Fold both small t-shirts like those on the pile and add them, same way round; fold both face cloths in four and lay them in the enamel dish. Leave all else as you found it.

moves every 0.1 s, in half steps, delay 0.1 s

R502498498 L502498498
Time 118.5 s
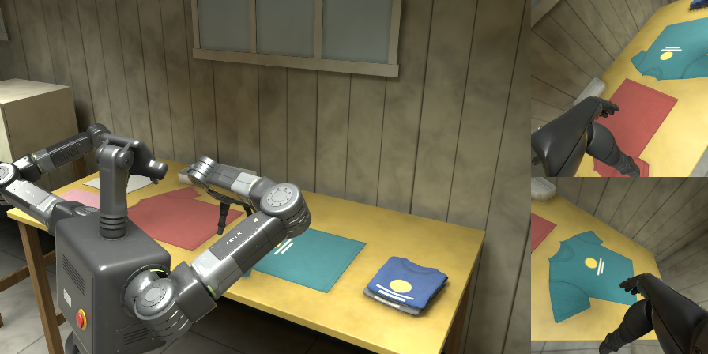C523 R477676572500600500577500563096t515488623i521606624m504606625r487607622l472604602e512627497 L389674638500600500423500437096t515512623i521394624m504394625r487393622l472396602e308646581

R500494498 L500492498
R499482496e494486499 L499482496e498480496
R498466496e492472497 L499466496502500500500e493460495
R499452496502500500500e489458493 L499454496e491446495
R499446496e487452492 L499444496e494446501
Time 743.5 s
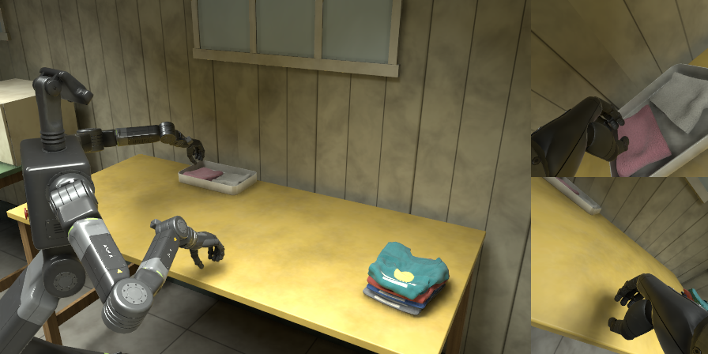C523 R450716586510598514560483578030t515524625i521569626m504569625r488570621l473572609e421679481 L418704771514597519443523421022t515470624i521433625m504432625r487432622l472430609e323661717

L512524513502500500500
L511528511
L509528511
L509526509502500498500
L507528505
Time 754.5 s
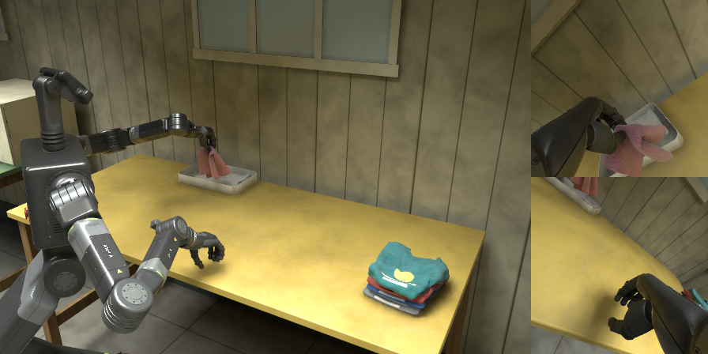C523 R451716585510598514560483578030t515524625i521569626m504569625r488570621l473572609e421679481 L440676729517594529453533418000t514457622i523442626m504441627r488449622l472449609e346660714

L528502454498500502500
L529508456r500502500
L529512458
L529516460
L528520464498500500500
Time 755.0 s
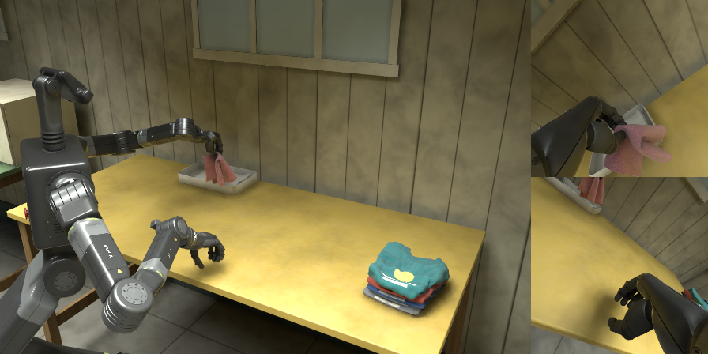C523 R451716585510598514560483578030t515524625i521569626m504569625r488570621l473572609e421679481 L447678718516595528453532418000t514457622i523442626m504441627r488450622l472449609e356662710

L526522466
L524524469
L524524469
L522524471e524506485
L521520475
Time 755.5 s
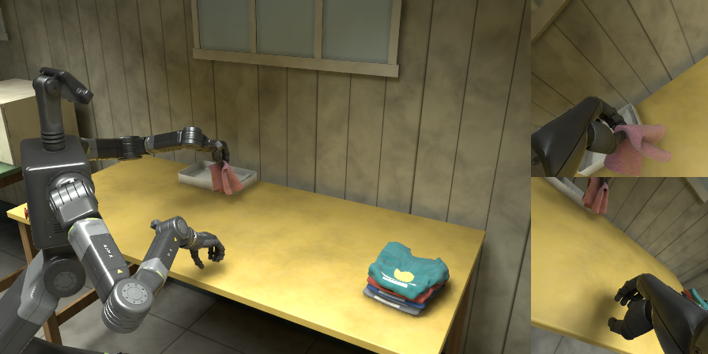C523 R451716585510598514560483578030t515524625i521569626m504569625r488570621l473572609e421679481 L454685710516595527453531418000t514457622i523442626m504441627r488450622l472449609e363665706

L520518479
L520518479
L514514484
hold
hold
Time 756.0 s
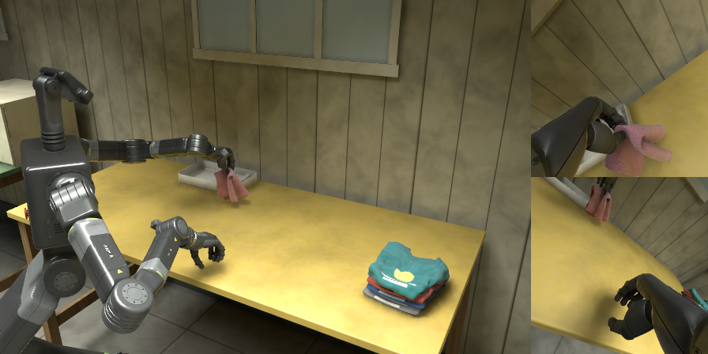C523 R451716585510598514560483578030t515524625i521569626m504569625r488570621l473572609e421679481 L459689705516595527453532418000t514457622i523442626m504441627r488450622l472449609e367667703

hold
hold
hold
hold
L496498501
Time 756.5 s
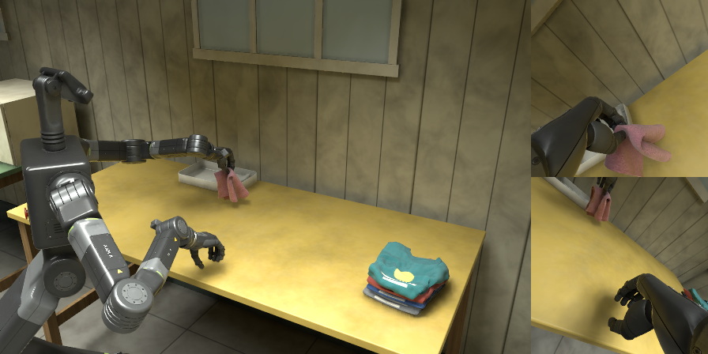C523 R451716585510598514560483578030t515524625i521569626m504569625r488570621l473572609e421679481 L458689705516595527453532418000t514457622i523442626m504441627r488450622l472449609e367667703

hold
hold
hold
hold
hold
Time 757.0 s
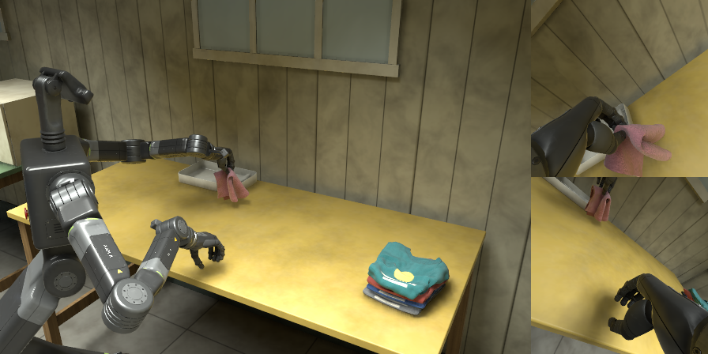C523 R451716585510598514560483578030t515524625i521569626m504569625r488570621l473572609e421679481 L458689705516595527453532418000t514457622i523442626m504441627r488450622l472449609e367667703

hold
hold
hold
hold
hold
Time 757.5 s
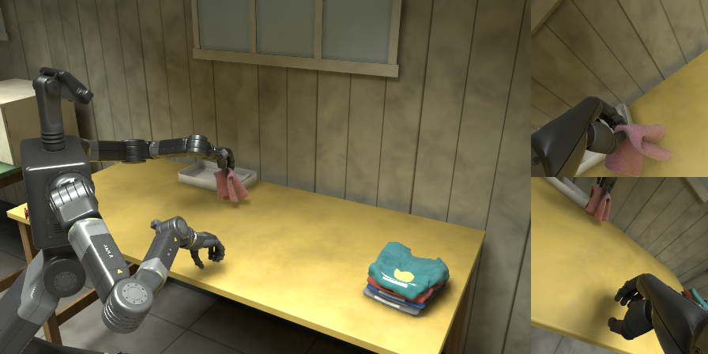C523 R451716585510598514560483578030t515524625i521569626m504569625r488570621l473572609e421679481 L458689706516595527453532418000t514457622i523442626m504441627r488450622l472449609e367667703

hold
hold
hold
L500504500
L502510498
L502516498
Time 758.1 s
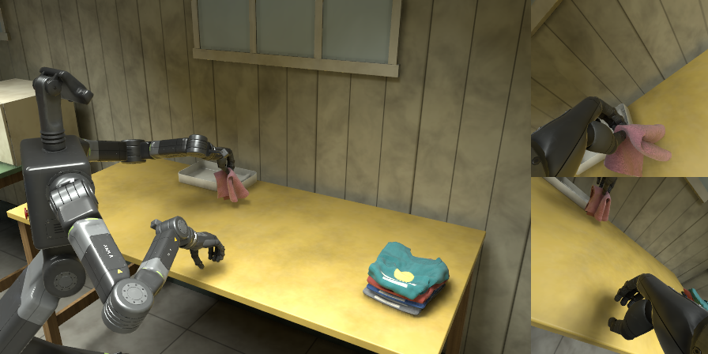C523 R451716585510598514560483578030t515524625i521569626m504569625r488570621l473572609e421679481 L458690706516595527453532418000t514457622i523442626m504441627r488450622l472449609e367667702

L502518498
L499520496
L499520496
L499518496
L499518494
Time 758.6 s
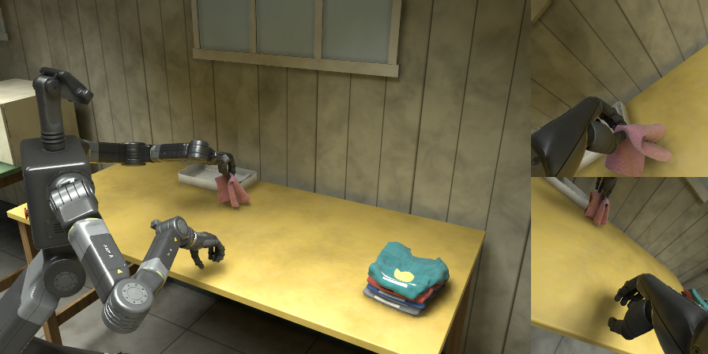C523 R451716585510598514560483578030t515524625i521569626m504569625r488570621l473572609e421679481 L459695705516595527453532418000t514457622i523442626m504441627r488450622l472449609e367670701

L495520489
L492520483
L489516479
L487514477498500500500
L485512476e498504500
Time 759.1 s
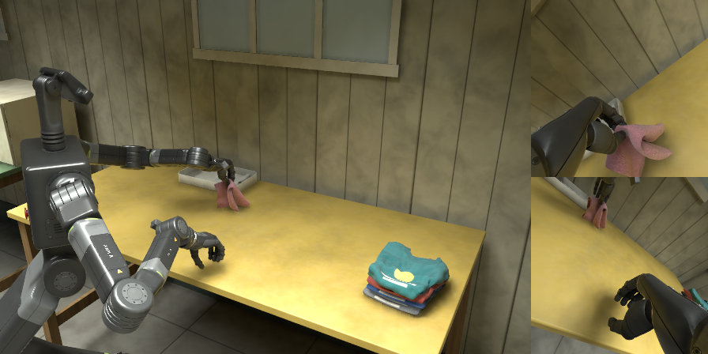C523 R451716585510598514560483578030t515524625i521569626m504569625r488570621l473572609e421679481 L458700701516595527453532418000t514457622i523442626m504441627r488450622l472449609e367673700

L483510476498500502500
L483510476498500502500
L483512476
L485512478498500500500
L483514478496500501500
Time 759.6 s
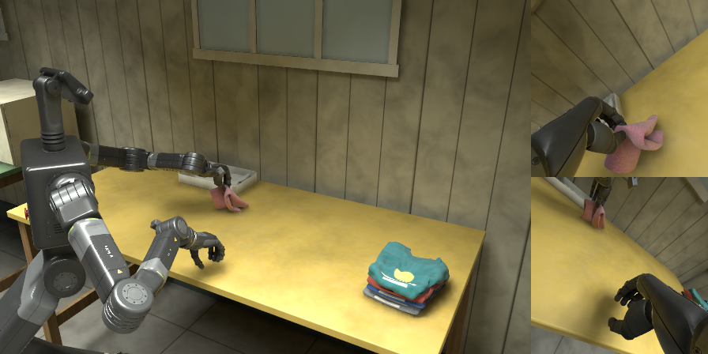C523 R451716585510598514560483578030t515524625i521569626m504569625r488570621l473572609e421679481 L454704694515595526453530417000t514457622i523442626m504441627r488450622l472449609e366675700

L483516478
L483516478498500502500
L485518480498500502500
L485518480
L486518482498500500500
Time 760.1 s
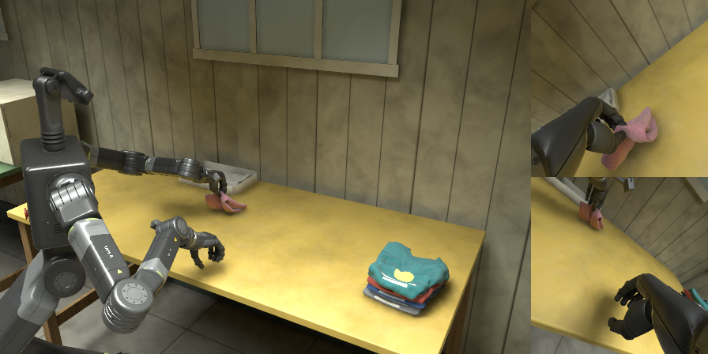C523 R451716585510598514560483578030t515524625i521569626m504569625r488570621l473572609e421679481 L450708689514596524452528417000t514457622i523442626m504441627r488450622l472449609e365679699

L488518481
L488520483498500500500
L488518483
L488518487498500502500
L490518487
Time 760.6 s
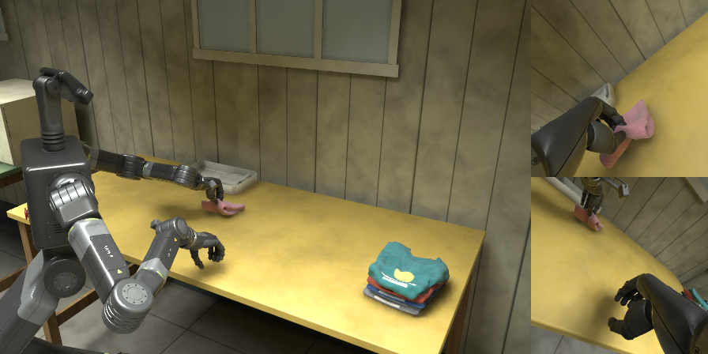C523 R451716585510598514560483578030t515524625i521569626m504569625r488570621l473572609e421679481 L448713684514596523452527416000t514457622i523442626m504441627r488450622l472449609e364682697

L493518489e500504498
L493516491498500500500
L493514493
L491512493
L493512493498500500500
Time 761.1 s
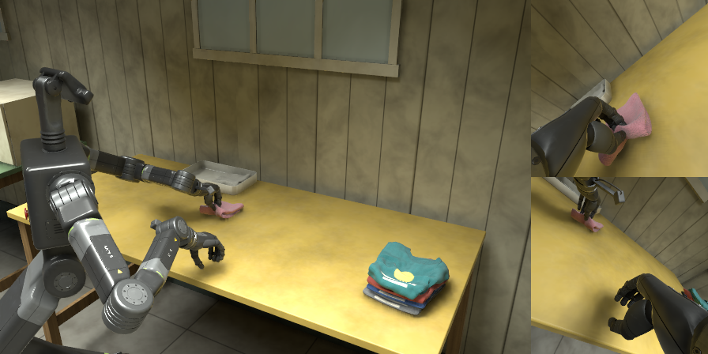C523 R451716585510598514560483578030t515524625i521569626m504569625r488570621l473572609e421679481 L446718681513597522452525416000t514457622i523442626m504442627r488450622l472449609e363683696

L493510495
L496506497
L498502498
hold
hold
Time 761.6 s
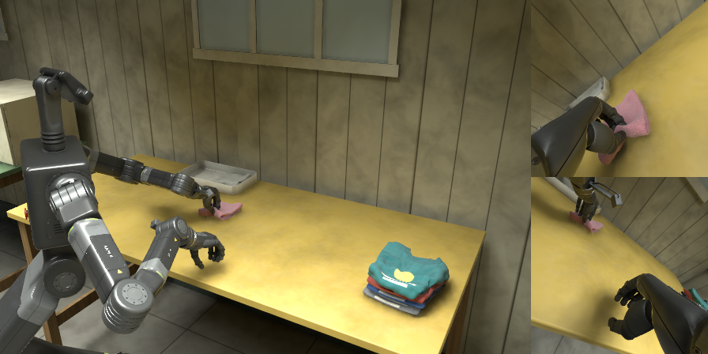C523 R451716585510598514560483578030t515524625i521569626m504569625r488570621l473572609e421679481 L445720680512597521452525416000t514457622i523442626m504442627r488450622l472449609e363684696

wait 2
L498496500
Lt505473486i497520491m501513494r500499499l500498500
L498494502t502493497i498508497m500504497r500492500l500493500
Lt501505502i499502499m500501499r500492500
L498494502t502513502i500496499m501495498r500488500l500488500
Lt502508501i500501498m501501498r500497499l501495500
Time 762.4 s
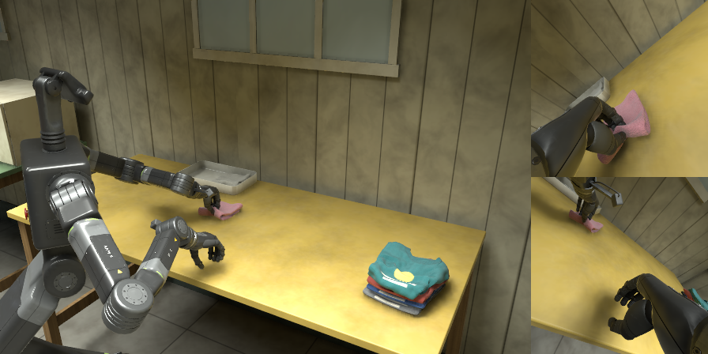C523 R451716585510598514560483578030t515524625i521569626m504569625r488570621l473572609e421679481 L445720680512597521452525416007t514462624i521440626m503440627r488443622l472443609e363684696

L500494502t502510500i500495499m501495499r500494499l500493500
L500492502t501503500i500498500m500499500r500498500l500498500
L498484502t500506500i500493500m500493500r500492500l500492500
L498474502498500500500t499504500i500494500m500494500r500493500l500493500
L499466506
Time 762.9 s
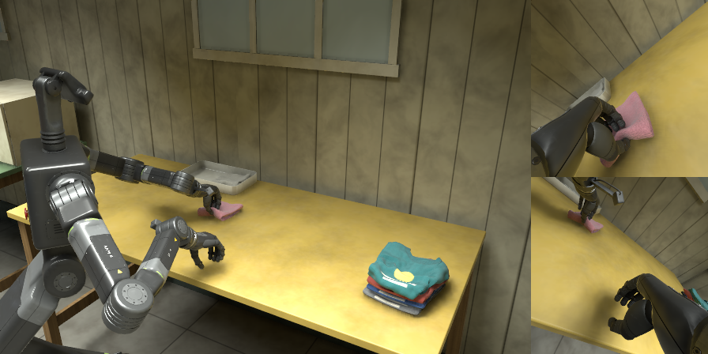C523 R451716585510598514560483578030t515524625i521569626m504569625r488570621l473572609e421679481 L445717681512597521452524416023t515473624i521435625m504435625r488434621l472432609e363683697

L499462510496500502500
L500462514496500502500t500501500
L502462518494500503500
L503466522494500503500e502476514
L504466528493500505500
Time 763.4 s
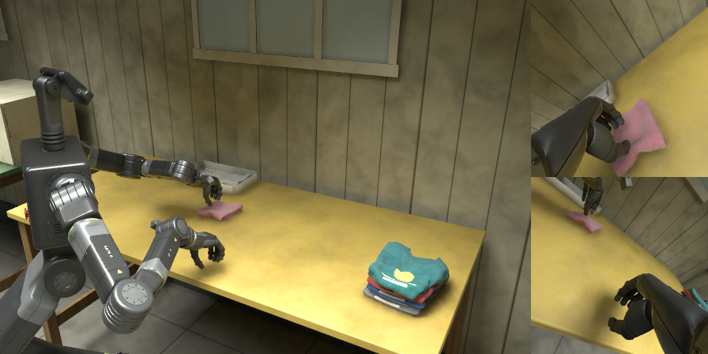C523 R451716585510598514560483578030t515524625i521569626m504569625r488570621l473572609e421679481 L446708684510598517451520415030t515476624i521431625m504431625r488430621l472429609e364679699

L504472532491500505500
L507474535491500505500
L509480535491500505500
L509482535493500505500
L506488533492500503500
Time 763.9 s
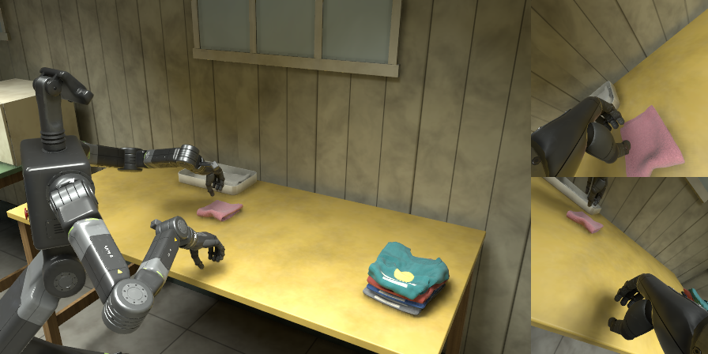C523 R451716585510598514560483578030t515524625i521569626m504569625r488570621l473572609e421679481 L447702692506599510451511414030t515476624i521431625m504431625r488430621l472429609e364674702

L506492528494500503500
L502494518
L501496506498500500500
hold
hold
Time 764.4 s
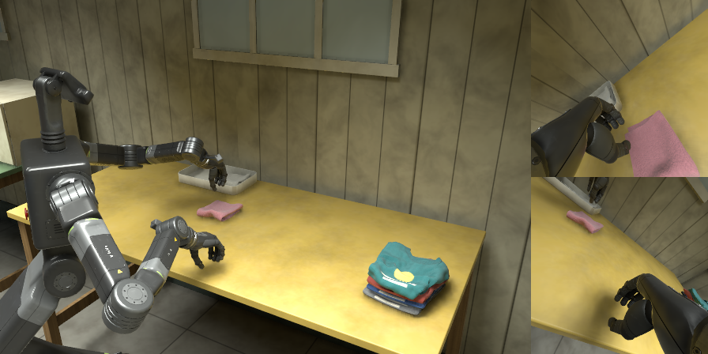C523 R451716585510598514560483578030t515524625i521569626m504569625r488570621l473572609e421679481 L449701696504600506450507414030t515476624i521431625m504431625r488430621l472429609e363673703

hold
L502500504496502502500t500506500i500494500m500494500r500494500l500494500
L509504505492506503500t500507500i500493500m500493500r500493500l500493500
L513506508491508505500m500494500
L515510508489508507500
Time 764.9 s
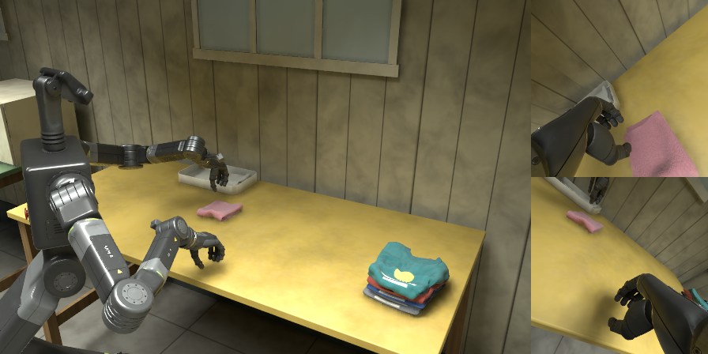C523 R451716585510598514560483578030t515524625i521569626m504569625r488570621l473572609e421679481 L450702697501600502447502415042t515482624i521425625m504425625r487424621l472422609e364672702

L517512510487508508500
L517516510485508508500
L517518510485508510500
L517520508485508510500
L517522508485508510500
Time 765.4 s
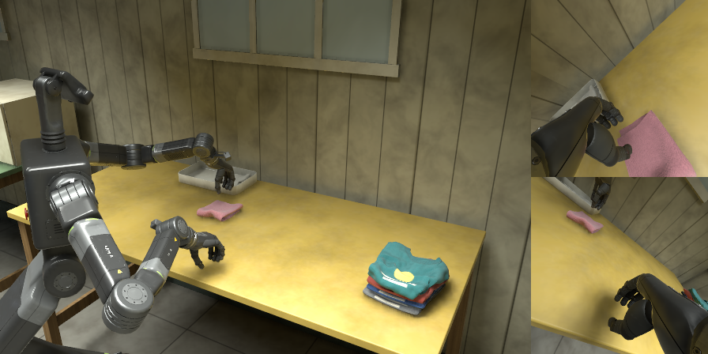C523 R451716585510598514560483578030t515524625i521569626m504569625r488570621l473572609e421679481 L455707699492599489442487420044t515482624i521424625m504424625r487423621l472422609e368672700

L515524506487506510500
L513524506487504510500
L513526504489504507500
L511528505489502507500
L510530503491502507500
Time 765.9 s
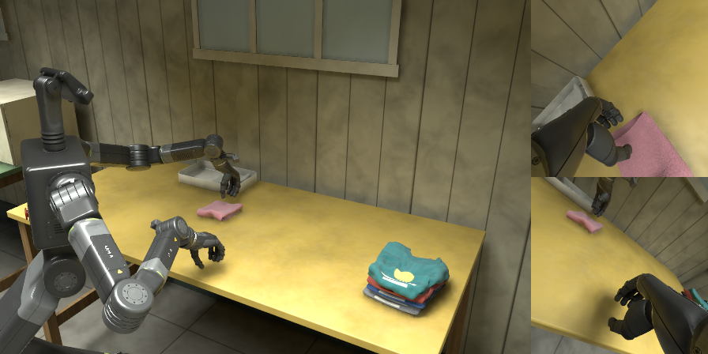C523 R451716585510598514560483578030t515524625i521569626m504569625r488570621l473572609e421679481 L459714700483596479440473424044t515482624i521424625m504424625r487423621l472422609e373671696

L506528503491502507500
L506526501493502505500
L504522501494500503500
L502518498496500502500
L498510496
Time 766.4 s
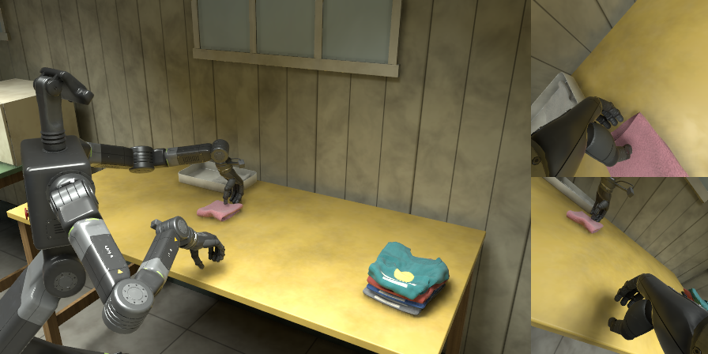C523 R451716585510598514560483578030t515524625i521569626m504569625r488570621l473572609e421679481 L460720700478594473441465427044t515482624i521424625m504424625r487423621l472422609e377672693

L493502495
L491498495
L491498493
L493498493
L493498495e497496506
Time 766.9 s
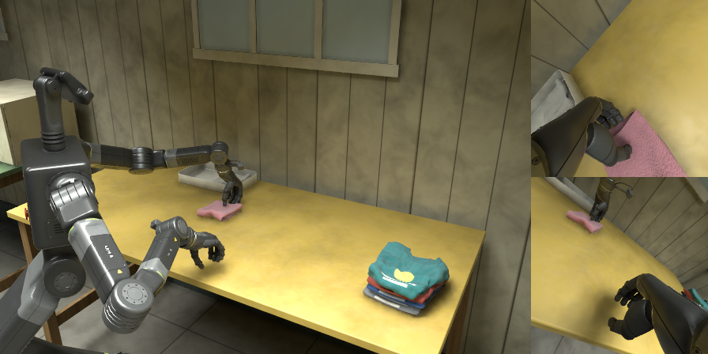C523 R451716585510598514560483578030t515524625i521569626m504569625r488570621l473572609e421679481 L459721698478594473441465427044t515482624i521424625m504424625r487423621l472422609e376673693

L494496497
L496494497
L496494497
L496492497
L496490497
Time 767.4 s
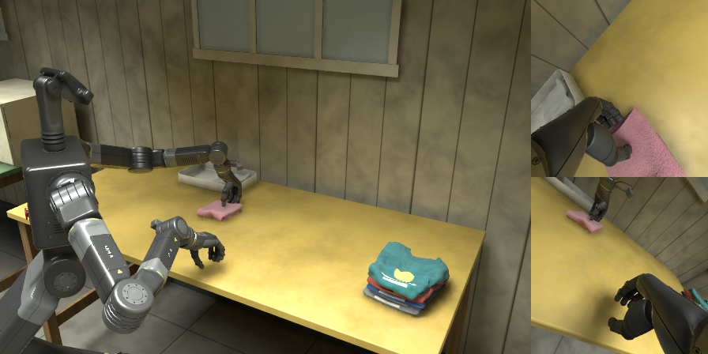C523 R451716585510598514560483578030t515524625i521569626m504569625r488570621l473572609e421679481 L458720697478594473441465427044t515482624i521424625m504424625r487423621l472422609e375673694

L496488499
L496486499
L496486499
hold
L498496500
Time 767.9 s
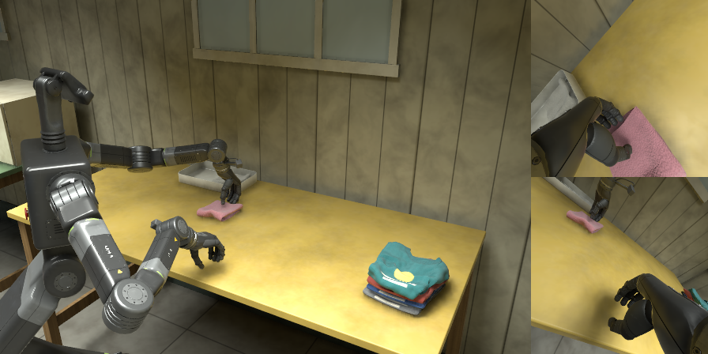C523 R451716585510598514560483578030t515524625i521569626m504569625r488570621l473572609e421679481 L458718697478594473441465427044t515482624i521424625m504424625r487423621l472422609e375672695

hold
hold
L496500501
L494502501
L492504503502500498500
L492506503
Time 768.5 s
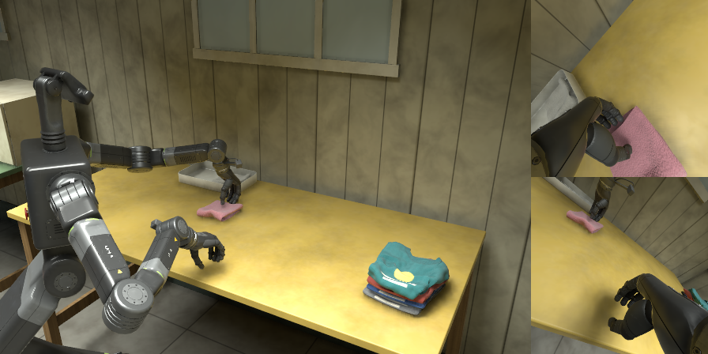C523 R451716585510598514560483578030t515524625i521569626m504569625r488570621l473572609e421679481 L457719697478594473441465427044t515482624i521424625m504424625r487423621l472422609e374672695

L492506503502500498500
L492506501502500498500
L492506501
L492506501502500500500
hold
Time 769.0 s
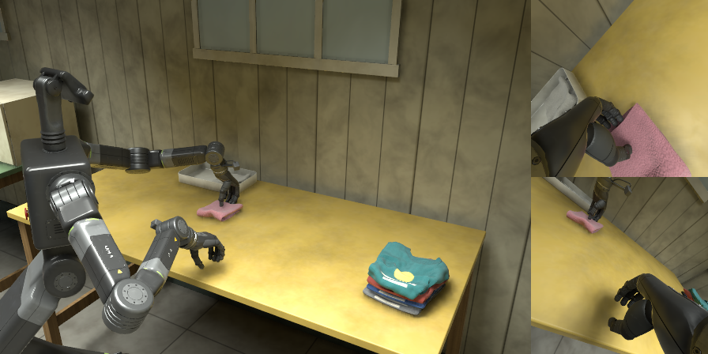C523 R451716585510598514560483578030t515524625i521569626m504569625r488570621l473572609e421679481 L456721698480594474441467426044t515482624i521424625m504424625r487423621l472422609e372674696

L496498499
L493498495
L493498493
L493498495
L493496495
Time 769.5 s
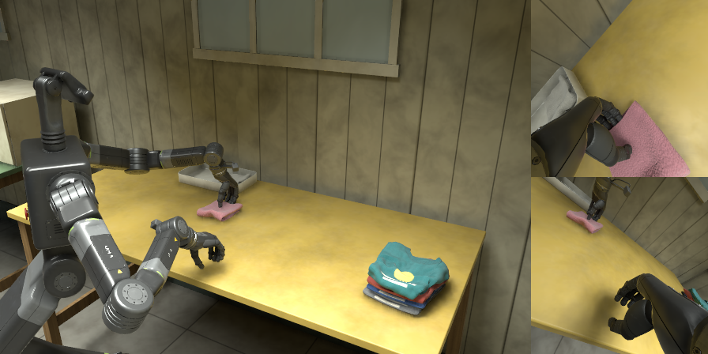C523 R451716585510598514560483578030t515524625i521569626m504569625r488570621l473572609e421679481 L455721697479595475441468426044t515482624i521424625m504424625r487423621l472422609e371675696

L493498493
L493498493
L493498495
L493498495
hold
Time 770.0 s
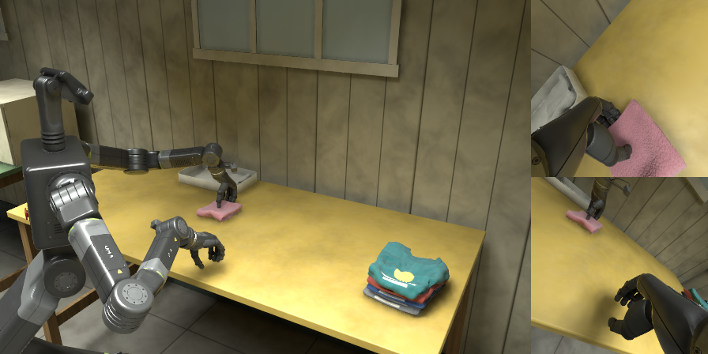C523 R451716585510598514560483578030t515524625i521569626m504569625r488570621l473572609e421679481 L454721695480595475441468426044t515482624i521424625m504424625r487423621l472422609e370675697

hold
hold
L500498502t500497500r500505500l501504500
L502498504498500500500t501490499i500504500m500502500r500506500l501505500
L503498506496500502500t500496500m500505500r500504500l500504500
L503498506496500502500t500496500i500504500r500503500l500504500
